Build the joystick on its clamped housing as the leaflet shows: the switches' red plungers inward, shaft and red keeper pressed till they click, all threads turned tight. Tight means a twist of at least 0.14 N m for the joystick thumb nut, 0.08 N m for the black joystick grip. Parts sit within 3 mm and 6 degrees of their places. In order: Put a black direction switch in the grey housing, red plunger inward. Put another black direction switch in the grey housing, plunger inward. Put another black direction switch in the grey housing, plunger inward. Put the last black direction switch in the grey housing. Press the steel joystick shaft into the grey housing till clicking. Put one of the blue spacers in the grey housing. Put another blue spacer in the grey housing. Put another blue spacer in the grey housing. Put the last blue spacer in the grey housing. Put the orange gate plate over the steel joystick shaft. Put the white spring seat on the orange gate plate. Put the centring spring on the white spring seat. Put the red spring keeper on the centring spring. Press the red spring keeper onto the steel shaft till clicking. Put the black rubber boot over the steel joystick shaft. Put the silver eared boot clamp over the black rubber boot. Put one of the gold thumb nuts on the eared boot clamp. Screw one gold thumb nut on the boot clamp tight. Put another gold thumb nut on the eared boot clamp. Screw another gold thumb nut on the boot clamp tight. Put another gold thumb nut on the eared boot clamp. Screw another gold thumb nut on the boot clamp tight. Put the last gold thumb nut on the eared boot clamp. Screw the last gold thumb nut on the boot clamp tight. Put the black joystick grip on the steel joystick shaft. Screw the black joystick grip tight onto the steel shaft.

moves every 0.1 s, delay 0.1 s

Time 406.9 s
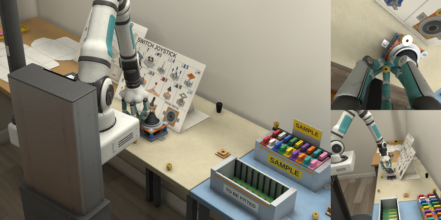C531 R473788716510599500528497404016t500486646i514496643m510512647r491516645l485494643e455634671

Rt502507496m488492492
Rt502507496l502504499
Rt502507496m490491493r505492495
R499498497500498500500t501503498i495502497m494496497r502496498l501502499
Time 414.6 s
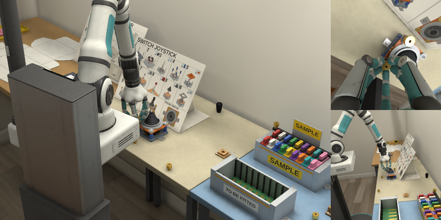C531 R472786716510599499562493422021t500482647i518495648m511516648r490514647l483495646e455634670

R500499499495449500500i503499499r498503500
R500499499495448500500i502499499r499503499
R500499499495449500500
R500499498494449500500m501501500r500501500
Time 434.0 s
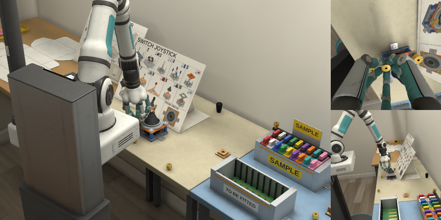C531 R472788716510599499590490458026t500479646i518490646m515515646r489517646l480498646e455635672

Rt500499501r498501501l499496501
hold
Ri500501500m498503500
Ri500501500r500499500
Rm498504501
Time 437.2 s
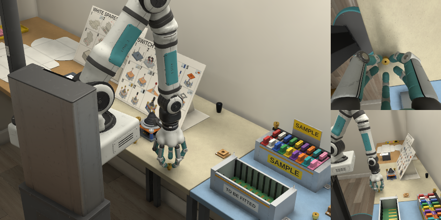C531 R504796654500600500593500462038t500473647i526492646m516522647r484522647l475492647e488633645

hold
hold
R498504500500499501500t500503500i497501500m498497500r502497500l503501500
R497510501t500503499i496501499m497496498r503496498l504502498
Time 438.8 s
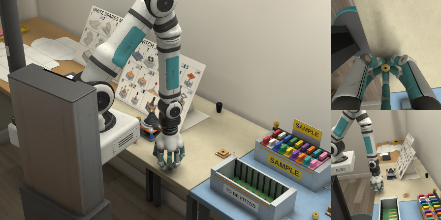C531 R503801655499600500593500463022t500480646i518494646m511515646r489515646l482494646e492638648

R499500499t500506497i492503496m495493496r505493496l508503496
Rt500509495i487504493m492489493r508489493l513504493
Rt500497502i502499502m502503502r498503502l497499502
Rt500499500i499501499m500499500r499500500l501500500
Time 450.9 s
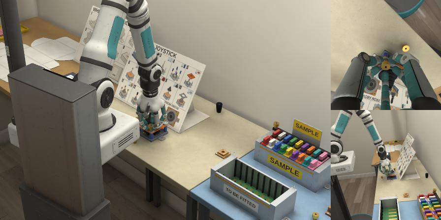C531 R486786701500599510440492579031t500476646i523493646m514520647r485516646l477493647e466630660

R500500499500449494500r500503501
R500499499500450494500r500501500
R500499499500450495500
R500499498500450495500
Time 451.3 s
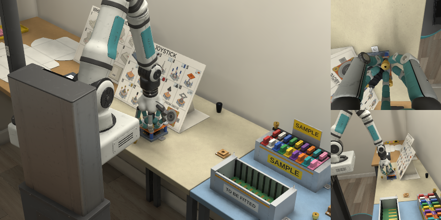C531 R486786701500599510403498524032t500476646i523493646m514520647r486520647l477493647e466630660

R500500498500452495500
R500503500500459495500l498501500
R500505501500469496500l495502501
R500503500500484498500
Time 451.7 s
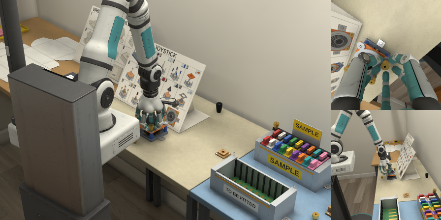C531 R486787701500599510410505456032t500476646i523493646m514520647r486520646l480492646e466630661

R500500499l496500501
Rl497499501
Rl499499501
Rt500501500i499500500m498497499r501498500l502500500
R500499499500501501500t500504501i496501501m497495500r503496501l505501500
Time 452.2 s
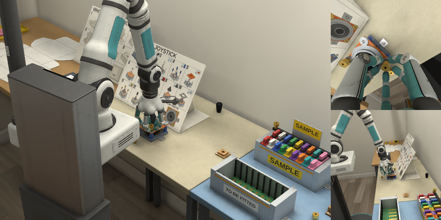C531 R486788701501599510418506444032t500476646i523493646m514520647r486520646l475493647e467631662

R500499499500503501500r503496501l506501500
R500499499500507501500t500505500i496502500m497496500r503496500l506501500
R500499499500512501500t500506500i494502500m497495500r504495500l506501500
R500499498500522502500t500506500i494502500m497495500r504495500l506502500
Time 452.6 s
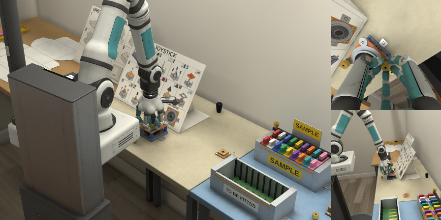C531 R486788702500599510413505450022t500481647i519494647m511515647r489515647l481494647e467631662

R500499498501533503500t500500499i494502500m497495500r504495500l506502500
R500500498501543505500t500503498i497502498m498498498r502497498l503501498
R500500499500549506500t500507496i492504495m495494495r505492494l508502495
R500500499500552506500t500511495i488506492m492491492r508488491l513503491
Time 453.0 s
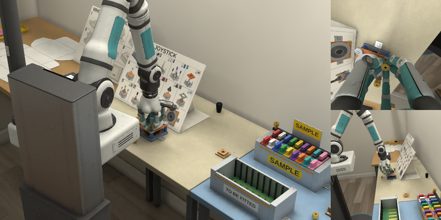C531 R486787701500599511400500503017t500482647i516494648m510513647r490514648l483495648e467631661

R500500499500552505500t500511495i486506491m490488492r509486490l516503491
R500499498500552505500
R500499499500552506500m491489492
R500499499500552506500i487506492l515502492
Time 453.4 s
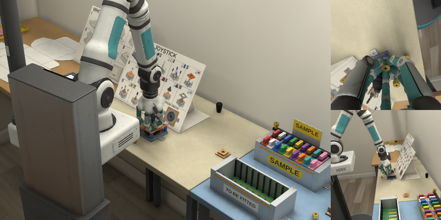C531 R486788702501599510432493573015t500484646i515494647m509512647r490513647l484496647e467631662

R500499498501553506500
R500499499501553506500t500507496i490505494m492491493r508489493l512500494
R500499499500552506500t500508496i489506493m491490492r509488492l513500493
R500499499500552506500i487507492m490488491r510486490l515501492
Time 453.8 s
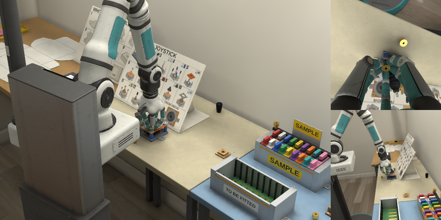C531 R486788701500599510505490599016t500485646i515494647m510513647r491513647l485496646e467631662

R500499499501552505500t500509496
R500499499501552505500l514500493
R499499499501552506500r509486491
R500499499501553506500
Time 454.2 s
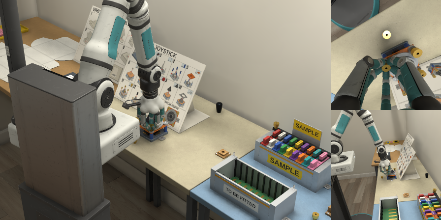C531 R486788701501599510575493566015t500485646i516495647m510513647r491513647l485496646e467631662

R500499499500553506500
R499499499501552506500
R500499499501552506500
R500499499501552506500
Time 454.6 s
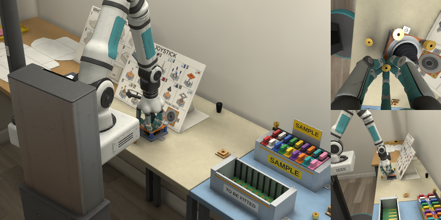C531 R486788701500599510600500492015t500484647i516495647m510513647r491513647l485496646e467631662

R500499499501552505500
R500499499500552505500
R500499499500553506500i485508491m488489491r509488492l513500494
R500499499501553505500
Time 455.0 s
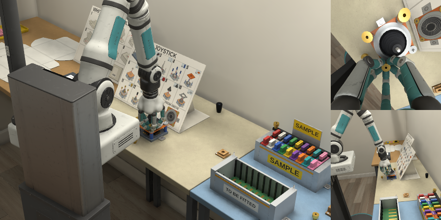C531 R486788701500600510564507423015t500484647i516494647m510512647r491513647l485496646e467631662

R500499499501552505500
R500499499501552505500
R500499499501552505500
R500499499500545505500
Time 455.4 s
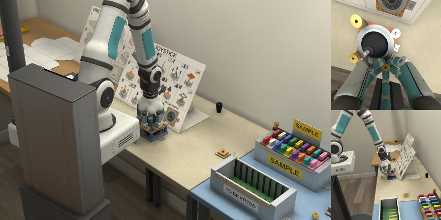C531 R486788701501599510489510401015t500484647i516494647m509512646r491512647l485495647e467631662

R500499499500536504500
R500499499501522502500t500511494i486508491m491489492
Rt500509495i488507493m492491494r509490493l513501494
R500499499500501500500t500508496i490506494m493492495r508492494l510500495
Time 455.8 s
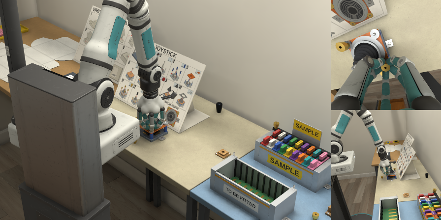C531 R486788701500599511447509416015t500484647i516495647m509512646r491513647l485495647e467631662

hold
hold
R500498499500497500500t500507496i492505495m494493495r507492495l509500495
R500497499500492499500t500503498i496502498m498497498r503497498l504500498
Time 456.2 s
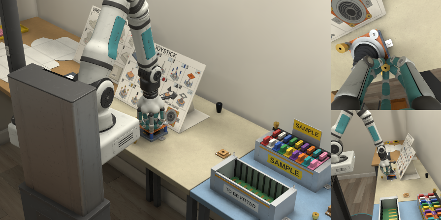C531 R486788701500599510447509416016t500483647i516495647m509512647r491513647l485494647e467631662

R500496498501482498500t500499500i500499500m501500500r500501500l499500500
R500494498501471497500m501500500
R500495498500460496500i501500500m501500500r500501500l499500500
R499497498500452495500t500500499m500500499
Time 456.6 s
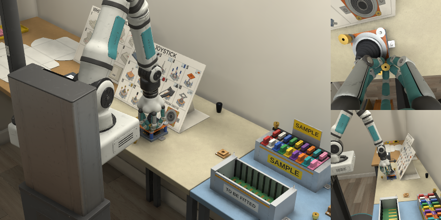C531 R486786701501599511479510403019t500481648i517494647m510514647r490514647l483494647e466630660

R500499498500449495500t500498500i503500500m501501500r498502500l498500500
R500500498500448495500t500495499i504498499m503504499r497504499l496499499
R500500499500448494500t500497500i504498499r497503500
R500499499500448494500i502499500m502502500r498502500
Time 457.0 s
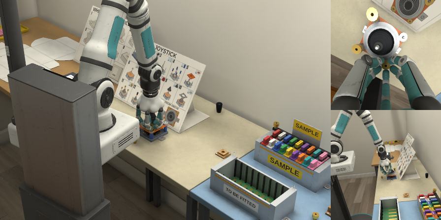C531 R486786701500599510554509416025t500479647i520494647m511516646r488516647l481493647e466630660

R500499499500448495500l499500500
R500499498500449495500i499500500
R500499499500449495500
R500499499500448494500t500500499
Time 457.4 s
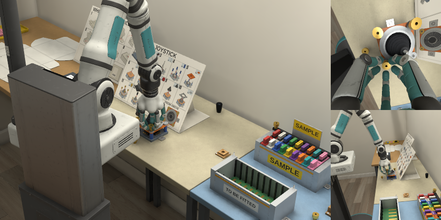C531 R486786701500599511598502479027t500478647i520494647m513517647r487518647l479493646e466630660

R500500499500448494500
R500499498500449495500
R500499499500449495500
R500499499500448494500
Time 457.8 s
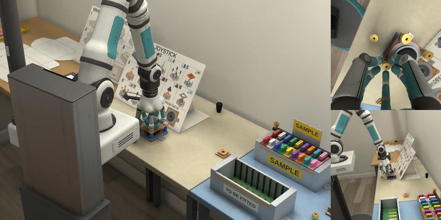C531 R486786701500599511589495546027t500478646i520493647m513517647r487518647l479493646e466630660

R500499499500448494500
R500499499500448495500
R500500499500448495500
R500500498500449494500
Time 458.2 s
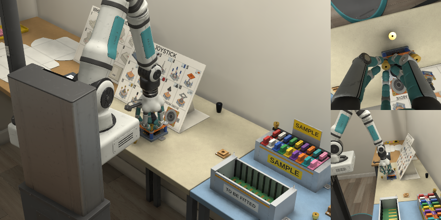C531 R486786701500599511520490597027t500478646i520493647m512517647r487518647l479493646e466630660

R500499498500449494500
R500499498500448494500
R501499499500448494500
R500499499500449495500r501501500
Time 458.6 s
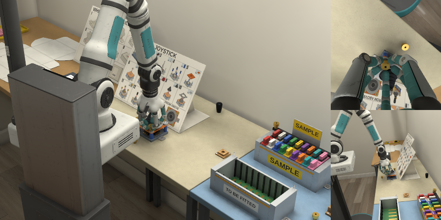C531 R486786701500599511444491583026t500478646i520493647m512517647r487516646l479493646e466630660

R500499499500449495500
R500499498500448494500
R500499498500448494500
R500499499500449494500
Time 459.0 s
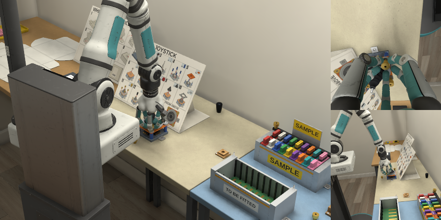C531 R486786701500599511402498519027t500478646i520493647m512517647r488517647l479493646e466630660

R500501499500454495500
R500504500500462496500
R500504500500475497500
R500502500l497501501
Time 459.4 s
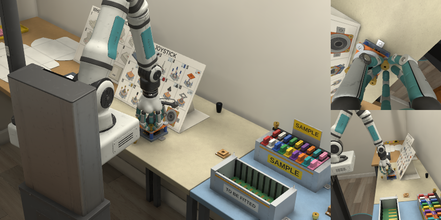C531 R486787701500599511410505457027t500478646i520493647m512517647r488517647l481493646e467631661

R500500499500498500500
Rl497500502
hold
Ri499500500r500499500
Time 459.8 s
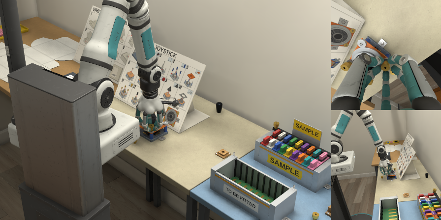C531 R486788701500599510412505453027t500478646i520493647m512517647r488517647l480494647e467631662

R500499499500501500500t500503500i496502500m498497500r502497500l503500500
R500500499500502500500t500504501i495502500m497496500r503496500l506501500
R500500499500505501500t500504501i495502500m497496500r503496500
R500499499500508501500t500505500i494502500m497496500r503495500l506502500
R500499499500516501500t500500499i499500499m497496499r503495499l502500499
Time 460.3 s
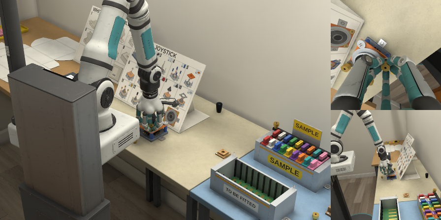C531 R486788702500599510409504458019t500481647i517494648m510514647r490514647l484495648e467631662

R500499499500526503500t500503498i495502497m497497498r502496498l505501497
R500500499501536504500t500507496i490504494m494493495r505492494l510503494
R501499499501545505500t500511494i485506491m492490492r508489491l515504491
R500499498500550505500t500511495i485506491m492489492r508488491l516504491
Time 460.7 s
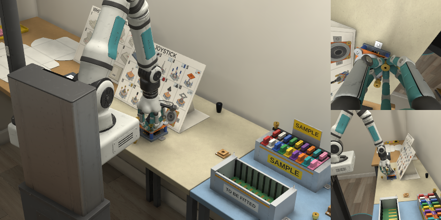C531 R486788702500599511400500501016t500482646i516494647m509512647r491513647l484495647e467631662

R500499498500551505500
R500498498500551506500t500509496
R500498498500551506500r507487492l515503492
R500499498500551506500i487506492m492489492
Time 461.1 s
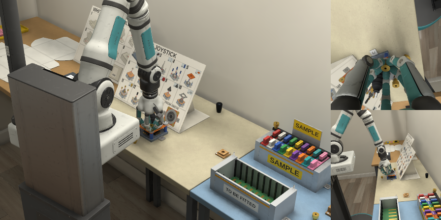C531 R486788702500599510430493571016t500484646i515494646m509512646r491514647l485496647e467631662

R500498498501552505500
R500499499501552505500
R500499499500551506500
R500498498500551506500
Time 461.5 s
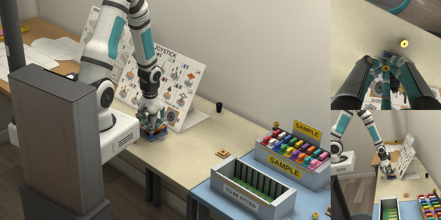C531 R486788702501599510501489599016t500484646i515495646m509513647r492514647l485496647e467631662

R500498498501551506500i487507492m491488491r506486491l515501492
R499498499501551506500
R499498499501552506500
R500499499501552506500
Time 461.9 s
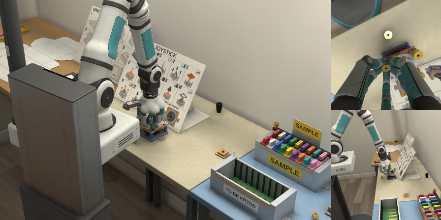C531 R486788701501599510571492570016t500484646i516495647m509513647r491514646l485496646e467631662

R500499499501551506500
R500498499500551505500
R500498499500551505500
R499498499501552506500
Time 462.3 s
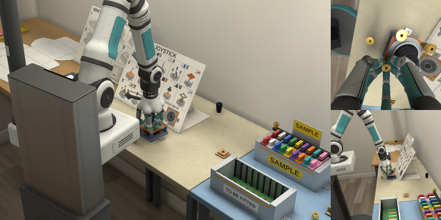C531 R486788701501600509600499501016t500484646i516496647m509513647r492513646l486496646e467631662

R500498499501552505500
R500499499501551505500m492486491r505486493l513502494
R499499499501551505500
R500498499501552505500
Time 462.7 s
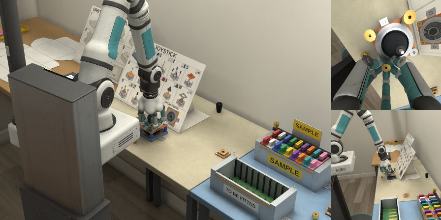C531 R486788701500599510571507430016t500483647i516496647m509513646r491513646l486495646e467631662

R500498499501552505500i485506491r506488493l513504493
R500499499501551505500
R500499499501551506500
R500498499500549505500
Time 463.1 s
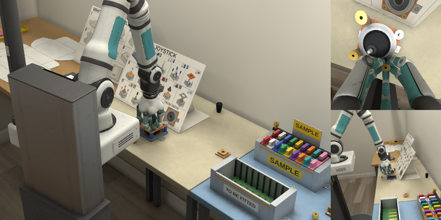C531 R486788701500599510500510401016t500483647i516495647m509513646r491512646l486495647e467631662

R500499499500541504500
R500499499501530503500i485506491m494488492l514505492
R500498499500516502500
hold
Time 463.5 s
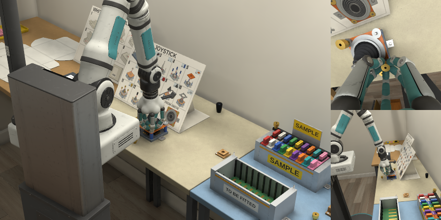C531 R486788701500599511448509415016t500483647i515495647m509512646r491512646l485495647e467631662

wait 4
R500498499
hold
hold
R500497499501497499500t500507497i490504495m496492496r504492496l509503495
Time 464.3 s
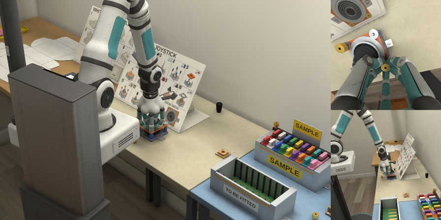C531 R486788701500600510447508416016t500483647i515495647m509512646r491512646l485495647e467631662

R500496499501492499500t500502499i498501499m499498499r501498499l502501499
R500494498500482498500t500499500i501500500m501500500r500501500l499500500
R500493498500470497500
R500495498500460496500t500499499i500499499m501500499r500500499l500500499
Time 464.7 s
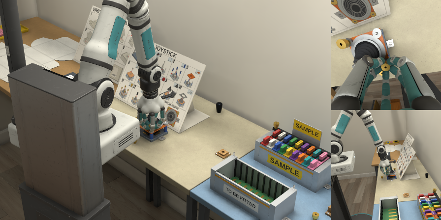C531 R486787701501599510465510407019t500481648i517495647m510514647r491514647l484494648e466630661

R500498498500453495500i500499500m500500499r499501500l499500500
R500499499500450495500t500496500i503498499m502502499r497503500l497499499
R500499499500450495500i503498499r498503500
R500500498500450495500l497499500
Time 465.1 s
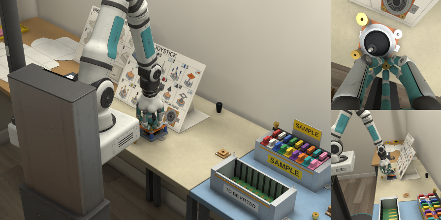C531 R486786701500599510535510407022t500479647i518494647m511515646r489515646l482494647e466630660

R500500498500449495500l497499500
R500499498500449495500t500501500m501501501l498500500
R500499499500450495500r499501501l499500500
R500499499500450494500i500500501
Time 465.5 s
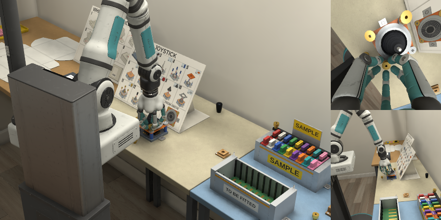C531 R486786701500599510591504458026t500478647i520494646m512516646r488517646l479493647e466630660

R500499499500450494500m500501500
R500499499500450495500
R500499499500450495500
R500499498500449495500
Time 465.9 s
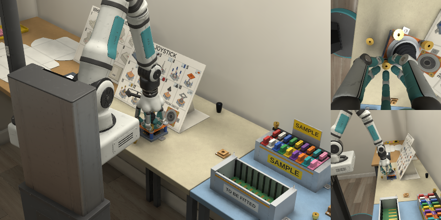C531 R486786701500599511595496532027t500479647i521493647m512517646r488517647l479493647e466630660

R500499498500449495500
R500499499500450494500
R500500499500450494500
R500500499500450495500m502500501
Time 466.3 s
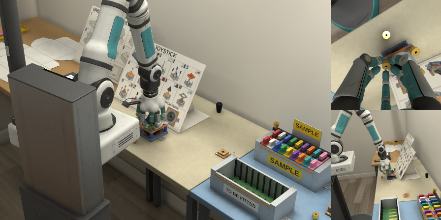C531 R486786701501599511545490589026t500479647i521493647m512517646r488517647l479493647e466630660

R500499499500450495500
R500499498500450494500
R500499498500449494500
R500499499500449495500
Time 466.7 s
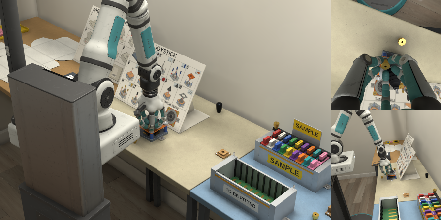C531 R486786701501599511470490595027t500479647i521493647m513517647r488517647l479493647e466630660

R500499499500450495500
R500499499500450494500r500502500
R500499498500450494500
R500499498500450495500
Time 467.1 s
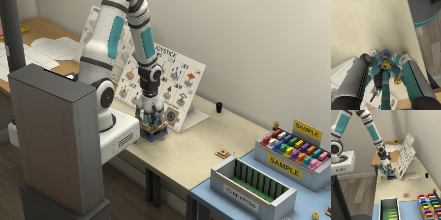C531 R486786701500599511412495547027t500479647i521493647m513517647r487517647l479493647e466630660

R500499499500450495500
R500500499500450494500
R500501499500453495500
R500503499500460496500l499501500
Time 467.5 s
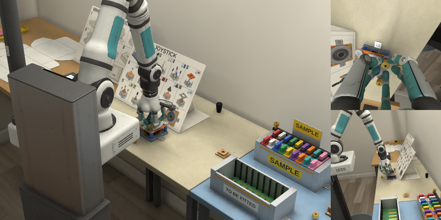C531 R486786701500599511403503474027t500479647i521493647m513517647r487517647l481492646e466630660

R500504500500472497500
R500502500500487498500
hold
hold
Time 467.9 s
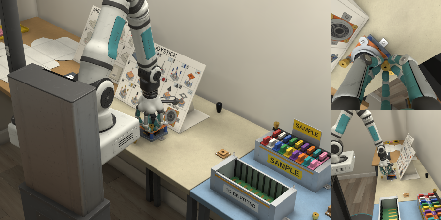C531 R486788702501599510418506443027t500479647i521493647m513517647r487517647l480493646e467631662

R500499498500501500500t500502500i498501500m498499500r501499500l501500500
R500499498500503501500t500506500i494502500m496496500r503496500l504502500
R500499499500506501500
R501500499500511501500t500506500i494502500m497495500r503496500l505502500
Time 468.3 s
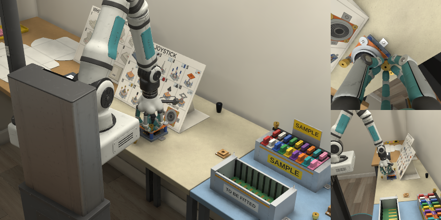C531 R486788702500599510416506446022t500482647i518494647m511516647r489516647l481494647e467631662

R500500498500520502500t500500499i498500499m497495500r503496500l505501500
R500499498501529503500m499499499r503496500l501500500
R500500499501539504500t500507496i491503495m495494495r504495496l506502496
R500500499500547505500t500516493i482507490m490487490r509488491l516504490
